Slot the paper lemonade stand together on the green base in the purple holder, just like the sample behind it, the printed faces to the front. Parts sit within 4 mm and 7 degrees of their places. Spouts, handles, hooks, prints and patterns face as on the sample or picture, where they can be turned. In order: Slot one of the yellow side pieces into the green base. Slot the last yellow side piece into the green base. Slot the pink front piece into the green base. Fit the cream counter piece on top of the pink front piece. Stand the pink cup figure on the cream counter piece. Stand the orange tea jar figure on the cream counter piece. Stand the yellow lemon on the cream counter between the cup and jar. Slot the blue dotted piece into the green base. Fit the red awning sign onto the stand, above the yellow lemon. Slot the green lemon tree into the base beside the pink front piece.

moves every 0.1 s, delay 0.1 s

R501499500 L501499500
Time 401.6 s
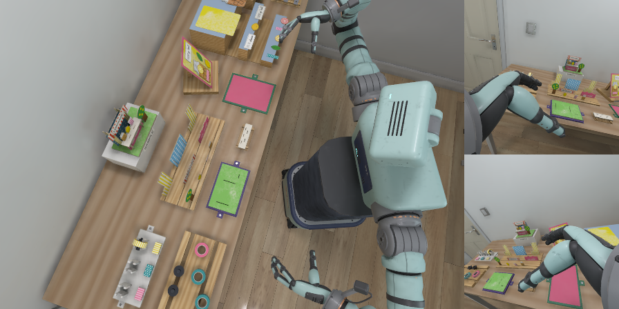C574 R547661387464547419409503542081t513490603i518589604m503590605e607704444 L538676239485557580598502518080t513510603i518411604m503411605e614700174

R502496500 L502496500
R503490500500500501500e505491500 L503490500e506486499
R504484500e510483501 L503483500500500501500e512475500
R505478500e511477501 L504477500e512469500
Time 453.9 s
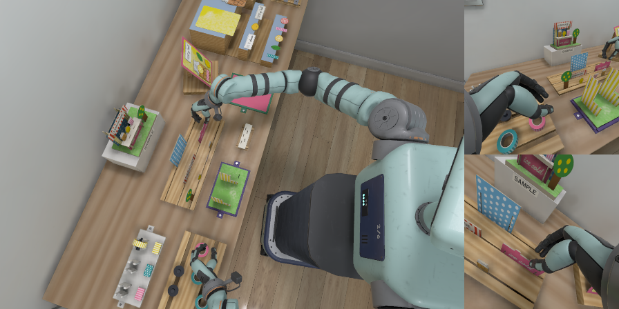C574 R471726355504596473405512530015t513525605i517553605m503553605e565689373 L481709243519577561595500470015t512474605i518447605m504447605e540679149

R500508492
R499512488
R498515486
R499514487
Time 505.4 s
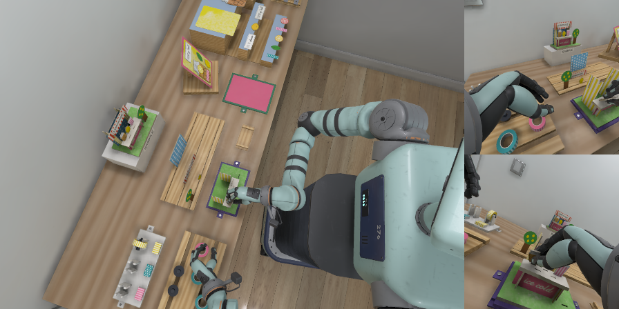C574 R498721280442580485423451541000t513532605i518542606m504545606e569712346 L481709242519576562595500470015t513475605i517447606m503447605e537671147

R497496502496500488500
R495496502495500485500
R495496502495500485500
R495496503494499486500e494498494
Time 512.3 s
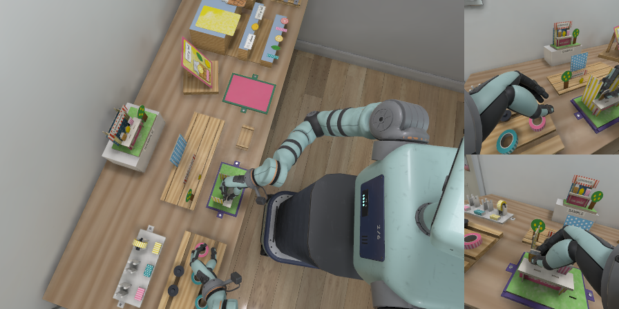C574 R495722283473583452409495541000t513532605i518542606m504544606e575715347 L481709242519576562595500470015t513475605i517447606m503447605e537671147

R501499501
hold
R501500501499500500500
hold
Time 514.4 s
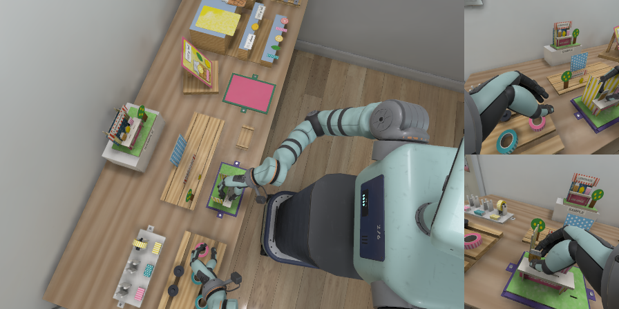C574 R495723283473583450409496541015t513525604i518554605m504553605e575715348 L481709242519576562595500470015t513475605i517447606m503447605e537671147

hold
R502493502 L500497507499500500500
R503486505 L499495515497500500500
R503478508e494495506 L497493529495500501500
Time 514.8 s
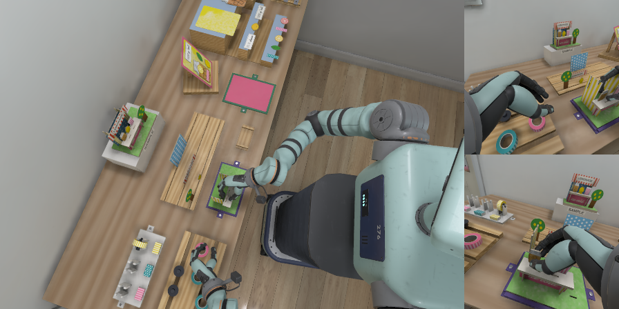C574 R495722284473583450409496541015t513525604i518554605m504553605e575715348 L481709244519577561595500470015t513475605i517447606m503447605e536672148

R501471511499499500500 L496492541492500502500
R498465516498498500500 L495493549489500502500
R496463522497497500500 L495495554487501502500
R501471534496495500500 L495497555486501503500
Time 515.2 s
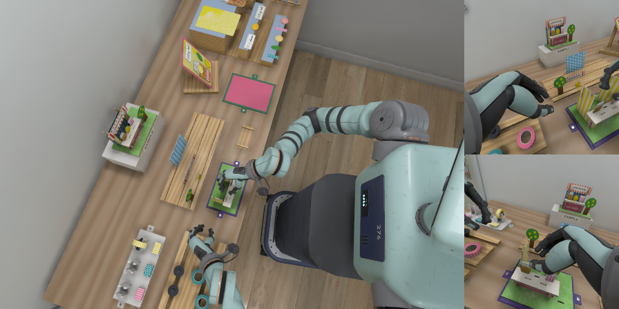C574 R495712287474582449409496540015t513525604i518554605m504553605e572712350 L479707257518582554595499470015t513475605i517447606m503447605e524674162

R509482545495495500500 L495499555485500503500
R516493550495495500500 L494504555485500503500
R519501550496495500500 L492509552485501503500
R520506548497497500500 L490517545486501503500
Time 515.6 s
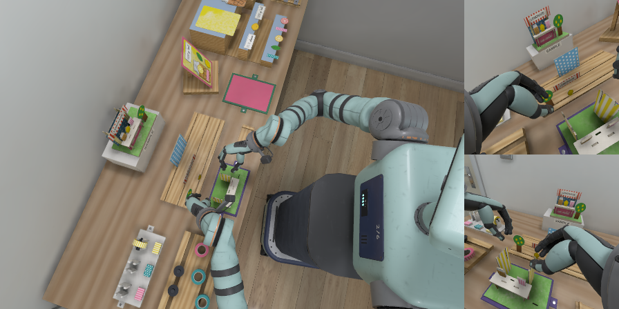C574 R498702306478578442406499533015t513525604i518554605m504553605e579706366 L475708283516593532595494469015t513475605i517447606m503447605e511671190

R520509546499498500500 L487526536487500503500
R520511542500499500500 L485534520489500503500
R518512536 L486536505491500503500
R513509525 L490528497494500502500
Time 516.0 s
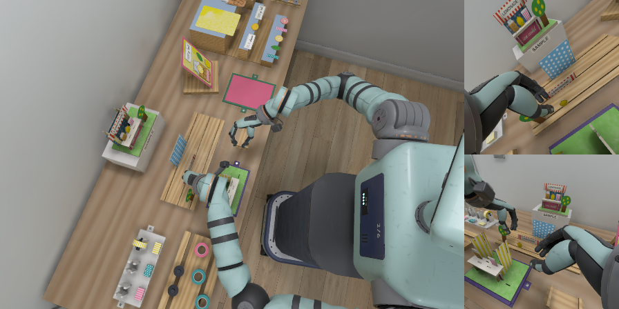C574 R506706327481576439405500530015t513525604i518554605m504553605e600700377 L470720299513598512595491470015t513475605i517447606m503447605e511671215

R509504514 L494518494
R505501506 L497509495499500501500
R501500501
L500499498500500500500
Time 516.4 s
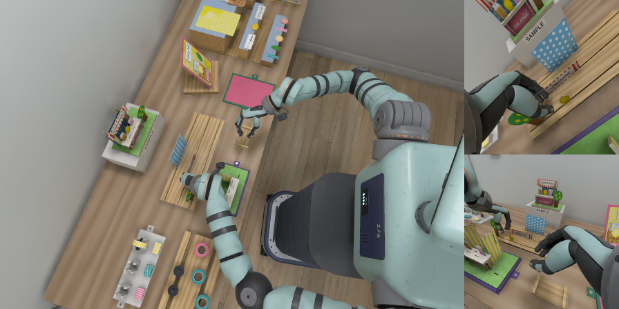C574 R511709335481577439405500530015t513525604i518554605m504553605e609697379 L466729298511599506595491470015t513475605i517447606m503447605e513674220

hold
L501498499
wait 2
R501498498 L501498498
R501498497
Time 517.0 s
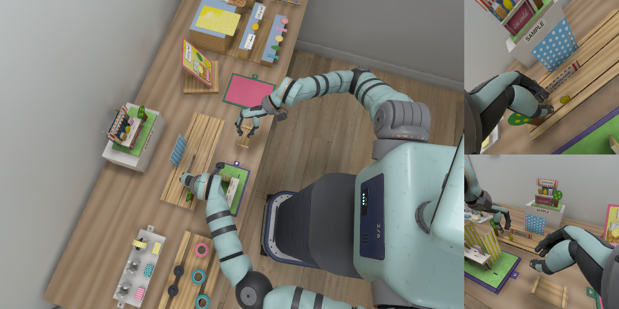C574 R510709336481577439405500530015t513525604i518554605m504553605e609697379 L466729298511599505595491470015t513475605i517447606m503447605e513673220

L501498498
hold
hold
L502502501501500501500
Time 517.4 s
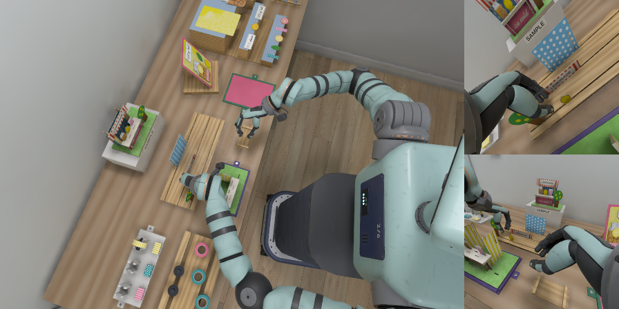C574 R510709335481577439405500530015t513525604i518554605m504553605e608697379 L466729298511599505595491470015t513475605i517447606m503447605e513673219

L504507505501500502500
L506512509501500502500
L507515512501500502500
L506513510
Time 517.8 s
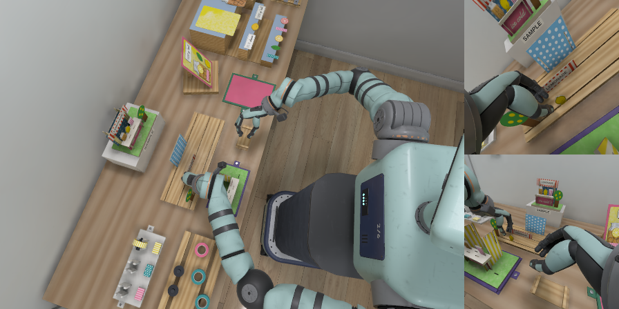C574 R510709335481577439405500530015t513525604i518554605m504553605e608697379 L467733300509599507595493470015t513475605i517447606m503447605e514676221

L505508506
L503503503
L501500500
hold
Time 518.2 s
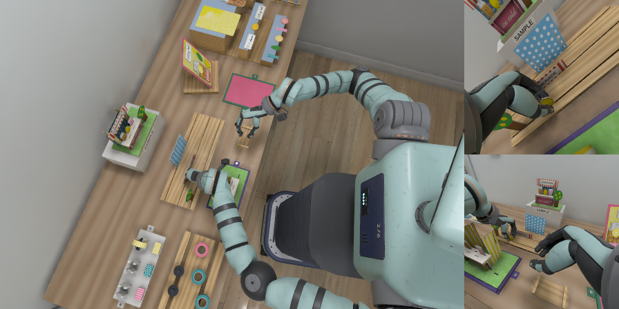C574 R510709335481577439405500530015t513525604i518554605m504553605e608697379 L469737304508599507595494470015t513475605i517447606m503447605e516678225

Lt500495500i500505500m500503500
Lt500493500i500507500m500506500
Li500507500
Lt500493499i500508499m500506499
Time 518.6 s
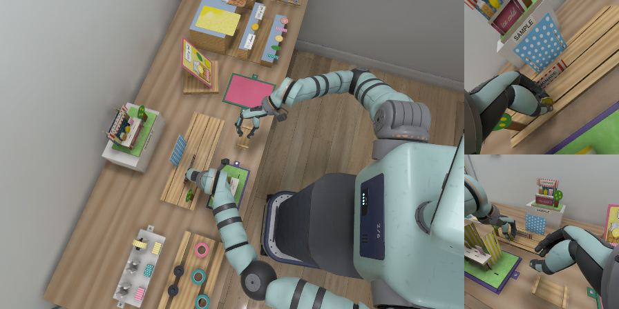C574 R510709335481577439405500530015t513525604i518554605m504553605e608697379 L469737304508599507595494470008t513471605i517451606m503449606e516678226

L501497499t500494499m500506499e499496501
L501493499t500498500i500503500m500505500
L500488499t500495499i500504499m501500500
L500485499t501494497i500504498m500499499
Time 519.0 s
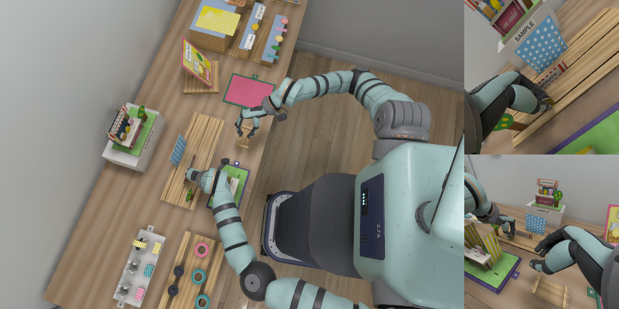C574 R510709335481577439405500530015t513525604i518554605m504553605e608697379 L469736304508599507595494470000t513468605i518456606m503456606e516676225

L500485499
L501490499t501495498
Lm500501499
hold
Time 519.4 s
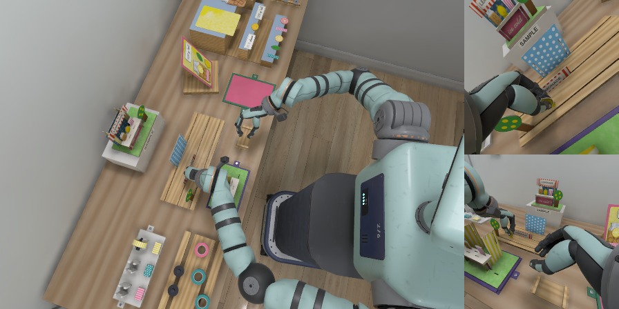C574 R510709335481577439405500530015t513525604i518554605m504553605e608697379 L469731304508599507595494470000t513467604i518456605m503453605e515674224

hold
L505496496499500500500
L509493494497500499500
L516488490495499496500
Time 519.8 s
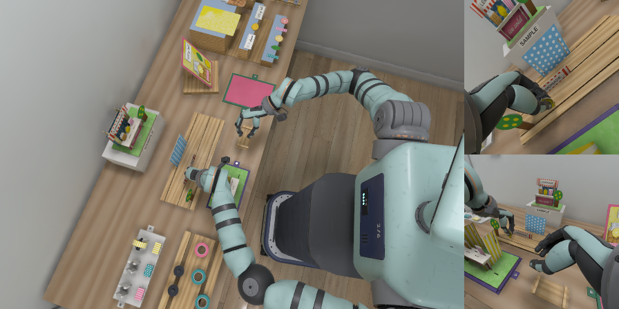C574 R510709335481577439405500530015t513525604i518554605m504553605e608697379 L469731303508599506595494470000t513467604i518456605m503454605e514674224

L523483487493498494500
L526478485490498493500
L528476485488497492500e494482500
L531478484487497491500
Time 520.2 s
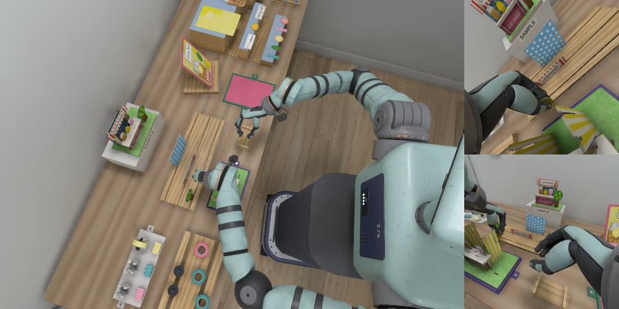C574 R510709335481577439405500530015t513525604i518554605m504553605e608697379 L480723297517598494595482474000t513467604i518456605m503454605e512671221

L532483485487497491500
L531492486488497492500
L528502488490498493500
L519507492494499495500
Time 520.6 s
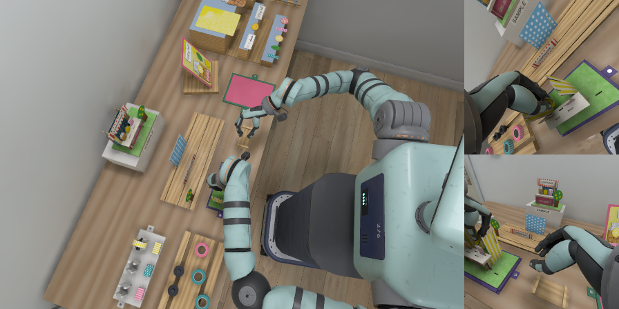C574 R510709335481577439405500530015t513525604i518554605m504553605e608697379 L493719291529593478593467483000t513467604i518456605m503454605e511665221

L510507496497499497500
L505504498
hold
hold
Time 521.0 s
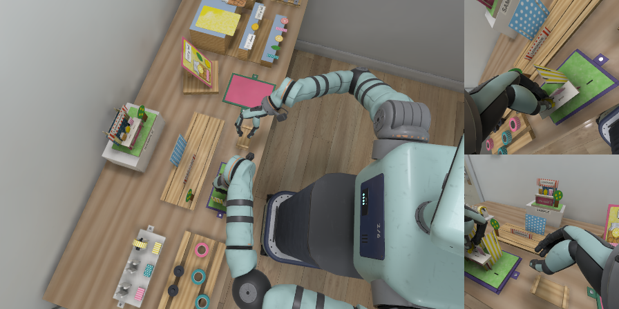C574 R510709335481577439405500530015t513525604i518554605m504553605e608697379 L497722289532591474592463486000t513467604i518456605m503454605e511666222

hold
L498499501499502500500
L496500503499504500500
L496501503499505500500
L497501503499505500500
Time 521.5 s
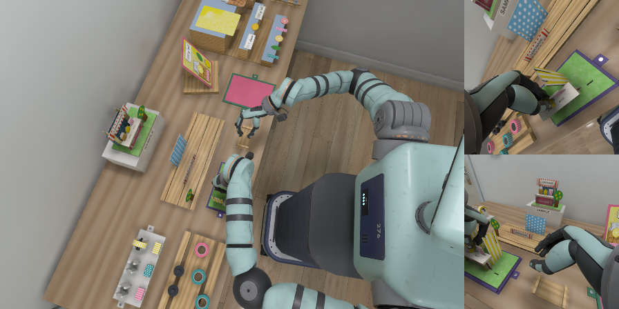C574 R510709335481577439405500530015t513525604i518554605m504553605e608697379 L496722290532591472591463483000t513467604i518456605m503454605e511666223

L497501502
L497500500
L498500499
L499499499500500502500
